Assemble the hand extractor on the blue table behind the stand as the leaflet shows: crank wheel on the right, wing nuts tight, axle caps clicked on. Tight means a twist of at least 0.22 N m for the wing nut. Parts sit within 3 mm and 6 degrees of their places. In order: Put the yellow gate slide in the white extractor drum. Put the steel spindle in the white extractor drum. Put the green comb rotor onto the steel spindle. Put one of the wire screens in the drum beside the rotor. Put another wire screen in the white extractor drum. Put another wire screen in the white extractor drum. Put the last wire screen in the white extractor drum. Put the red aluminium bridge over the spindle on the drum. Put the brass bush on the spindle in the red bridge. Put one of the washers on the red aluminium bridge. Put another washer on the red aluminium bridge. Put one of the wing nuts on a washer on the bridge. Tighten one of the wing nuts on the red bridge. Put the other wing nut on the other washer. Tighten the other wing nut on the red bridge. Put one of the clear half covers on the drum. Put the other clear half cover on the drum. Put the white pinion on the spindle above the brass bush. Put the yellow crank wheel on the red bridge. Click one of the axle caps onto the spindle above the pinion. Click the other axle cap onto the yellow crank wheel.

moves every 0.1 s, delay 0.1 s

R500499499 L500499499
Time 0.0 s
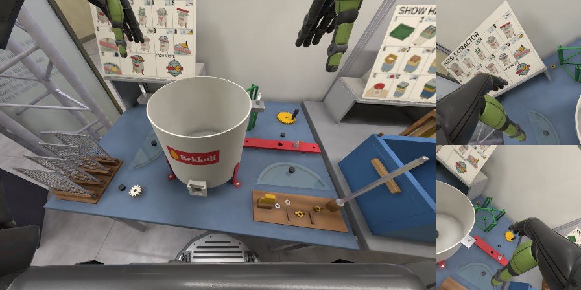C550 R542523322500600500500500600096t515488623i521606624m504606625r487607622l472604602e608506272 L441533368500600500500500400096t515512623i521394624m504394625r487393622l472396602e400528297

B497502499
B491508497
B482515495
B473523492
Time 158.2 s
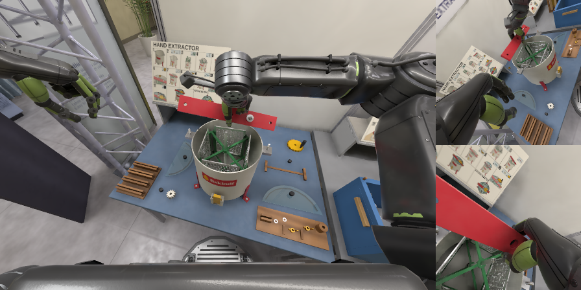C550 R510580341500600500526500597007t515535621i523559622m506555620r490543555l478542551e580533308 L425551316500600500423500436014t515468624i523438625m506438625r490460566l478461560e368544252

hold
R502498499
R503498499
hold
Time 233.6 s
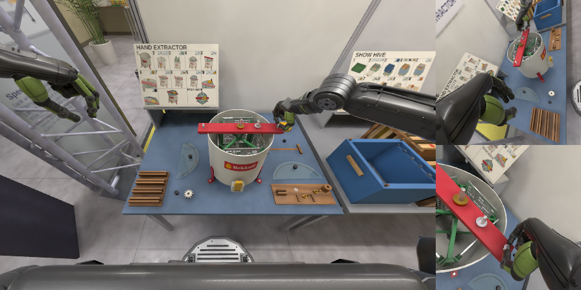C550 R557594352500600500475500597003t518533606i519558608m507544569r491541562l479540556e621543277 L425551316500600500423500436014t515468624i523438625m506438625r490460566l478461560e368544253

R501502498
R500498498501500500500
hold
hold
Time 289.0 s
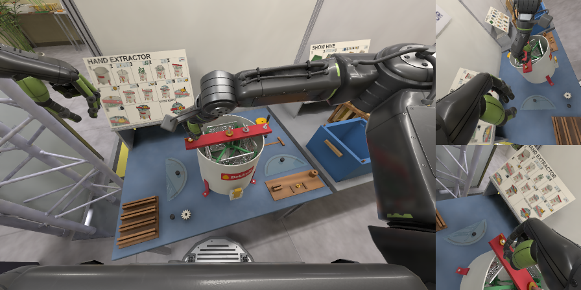C550 R480586329501600500429501570000t516543619i518554621m507544572r490540564l479539558e575531309 L426551316500600500423500436014t515468624i523438625m506438625r490460566l478461560e368544253

R497500503500461500500t500500501i500499500m500500501r500500501l500500501
R497500502499460500500t501515496i502486496m500500499r500500498l500500499e494536508
R498500502499458500500t500502500i500499500m500500502r500500501l500500501
R499501503500456500500t499492502i498507502r500500501
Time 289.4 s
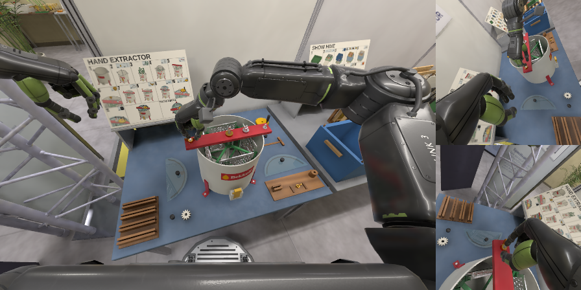C550 R479586331501600499400501509000t516541622i517555623m507544573r490540564l479539558e574545312 L425551316500600500423500436014t515468624i523438625m506438625r490460566l478461560e368544253

R498500503500453500500t499489503
R497500502500451500500
R496499502500451500500
R498501501500461500500
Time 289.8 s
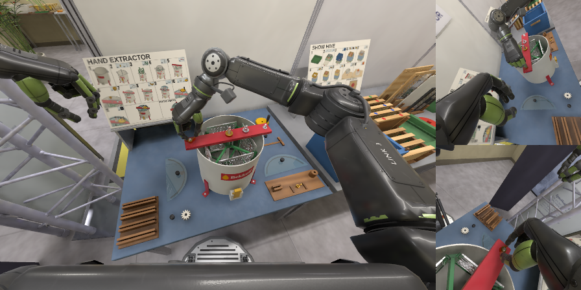C550 R477586333500600500419500441009t515530624i515564625m507544574r490540566l478539559e556552315 L425551316500600500423500436014t515468624i523438625m506438625r490460566l478461560e368544252

R500505499500481500500
R502508499501495499500
R503509500
R502508499
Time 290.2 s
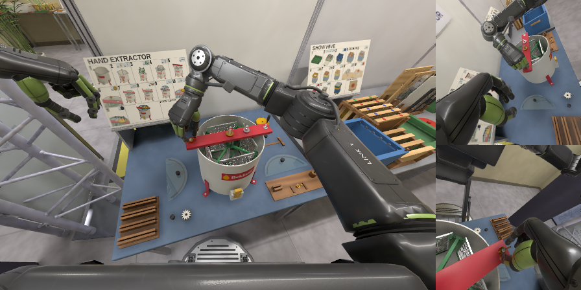C550 R477589333500600500437500422010t515530625i515564625m507544574r490540566l478539559e551553315 L426551316500600500423500436014t515468624i523438625m506438625r490460566l478461560e368544253

R501506499500500500500
R500503499
hold
hold
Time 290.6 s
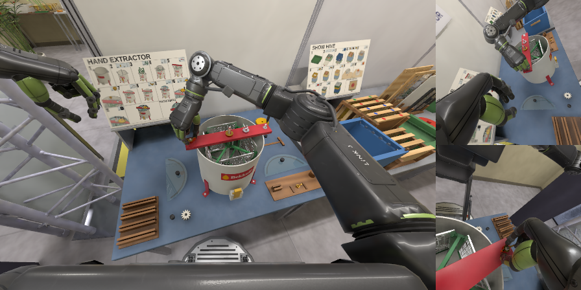C550 R476592333500600500437500422010t515530625i515564625m507544574r490540566l478539559e551554314 L426551316500600500423500436014t515468624i523438625m506438625r490460566l478461560e368544252

hold
hold
hold
R501499499500512500500e511497501
R501499499500523500500
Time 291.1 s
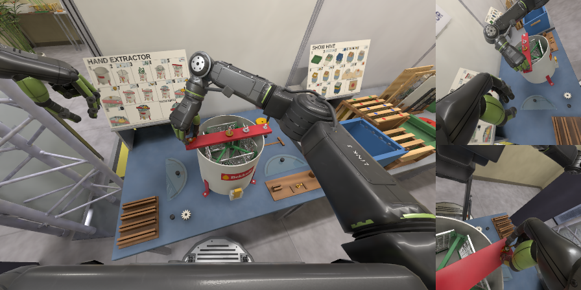C550 R476592333500600500435500424010t515530625i515564625m507544574r490540566l478539559e551554315 L426551316500600500423500436014t515468624i523438625m506438625r490460566l478461560e368544253

R502498499501527501500
R502498499501528501500
R501499499500528501500
R500499500500527501500t501500500i500499500
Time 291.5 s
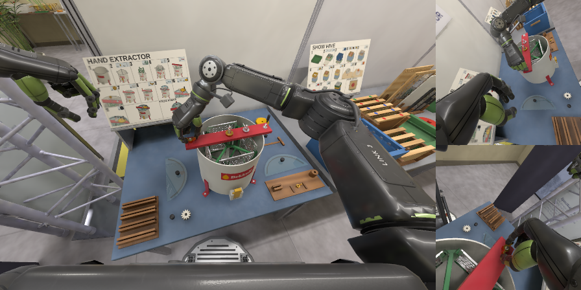C550 R476591333500600500408500461010t514530625i515565626m507544574r490540566l478539559e565553314 L426551316500600500423500436014t515468624i523438625m506438625r490460566l478461560e368544253

R501499500500527501500i500498500e520489497
R501498500501527501500
R501498500501527500500
R502498501500528500500t502501500
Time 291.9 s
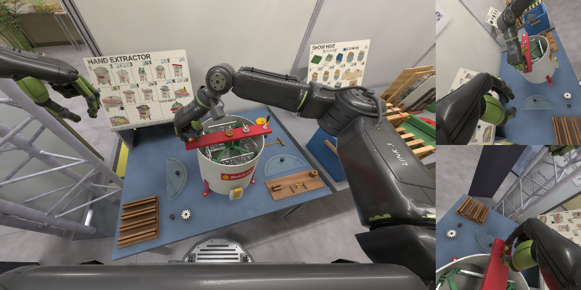C550 R476592333500600500400500496010t514529625i515564626m507544574r490540566l478539559e571550313 L425551316500600500423500436014t515468624i523438625m506438625r490460566l478461560e368544253

R502498501500528501500
R501498501501528501500
R501498501501528500500t502502499e499481498
R502497501501528500500i499499499
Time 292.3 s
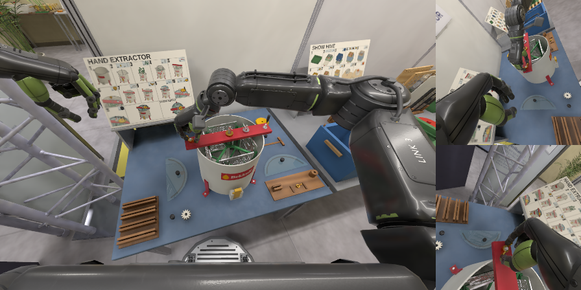C550 R476592333500600500409500541011t514528625i516564626m507544574r490540566l478539559e574541312 L425551316500600500423500436014t515468624i523438625m506438625r490460566l478461560e368544253

R502497501501528500500t503503499
R502497502500528500500e488485500
R502497502500529500500t505504500
R502497502501528500500t504505499i499498499
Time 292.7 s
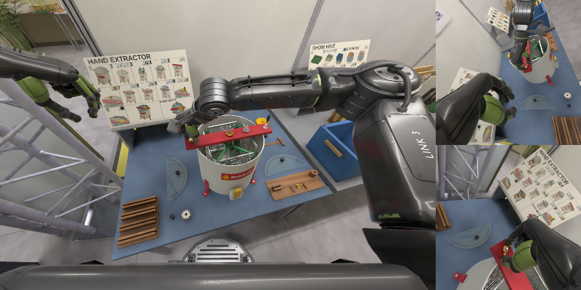C550 R476592333499600499429500571011t512528624i516564625m507544574r490540566l478539559e572537312 L426551316500600500423500436014t515468624i523438625m506438625r490460566l478461560e368544253

R503496502501521500500t504509498i500493498m500500498r500500498l500500498
R503496502501514499500t505514497i501489497m500500497r500500497l501500497
R503497502501511499500m500500497r500500497
R504497501501511499500t506512497m500500497r500500497l501501497
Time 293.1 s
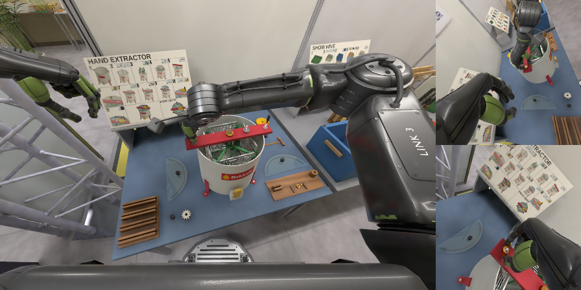C550 R476592333499600499450500587007t509531624i517561625m507544572r490540564l479539557e567534312 L426551316500600500423500436014t515468624i523438625m506438625r490460566l478461560e369544253

R504496500501511499500t507508498i500493498m500500497r500500497
R504496500501511499500t507505500i499496499m500500497r500500497l500500498
R504496501500511499500t507503500i499497499m500500497r500500497l500500498e490493499
R504497501500511499500t508502500i499498499m500500497r500501498l500501499
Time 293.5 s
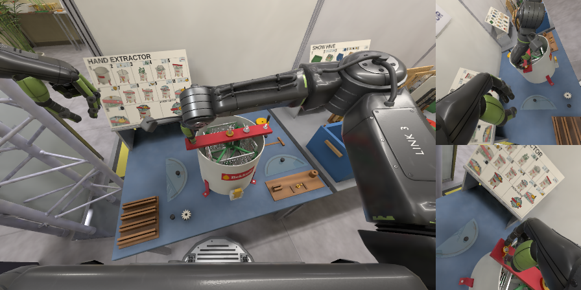C550 R476592333499600500463500593006t508532623i517562625m507544568r490540560l479540554e564534312 L426551316500600500423500436014t515468624i523438625m506438625r490460566l478461560e369544253

R504497500501511499500t508502500i499499499m500500499r500501500
R502499499500498500500t507501501m500500502r500501502l500500502
Ri498499500
R502498499500498500500m500500502r500500502
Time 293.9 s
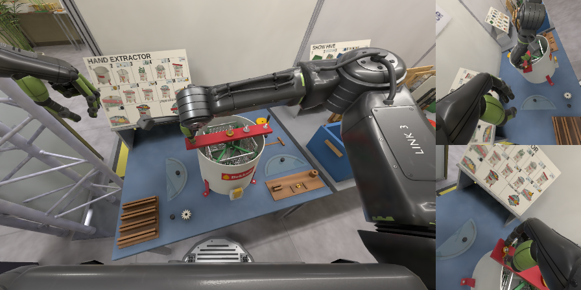C550 R476592333498600499466500594007t509531624i517562625m507544568r490541561l478540555e563533312 L426551316500600500423500436014t515468624i523438625m506438625r490460566l478461560e368544253

Rm500500502
hold
Rt507501500l501499501
Rr500500501
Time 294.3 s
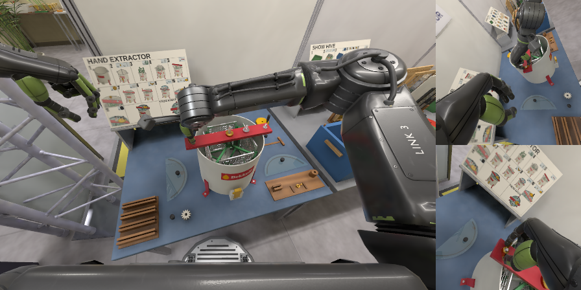C550 R476592333499600500465500594007t508531624i516562625m507544570r490541562l478540555e563533312 L426551316500600500423500436014t515468624i523438625m506438625r490460566l478461560e368544253

Ri499500500m500500501
Rl500500501
R503498499500505499500t506500500r499500501
R504497500500510499500m499500501l500500501
